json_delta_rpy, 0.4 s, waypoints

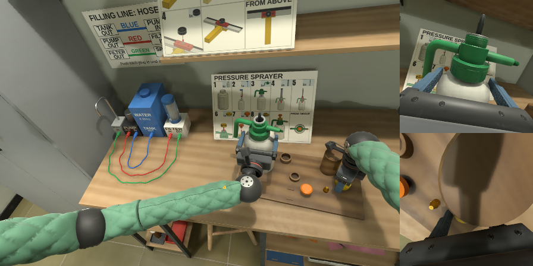R 790 -613 24, 0 0 -100, 90 -43 0, 66. L 821 -315 183, 100 -1 1, -1 -100 0, 105. Base. Camera 276 -404 842, 59 35 -73, 31 -93 -19

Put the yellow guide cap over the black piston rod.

{"right": {"position": {"x": -0.3, "y": 0.1, "z": 0.1}, "rotation": {"roll": 0.1, "pitch": 0.1, "yaw": 0.0}, "grip": 0.35}, "left": {"position": {"x": -0.2, "y": 0.5, "z": -1.9}, "rotation": {"roll": -0.2, "pitch": 0.3, "yaw": 0.1}, "grip": 0.82}, "base": {"forward": -0.1, "left": 0.0, "turn_left": 0.0}}
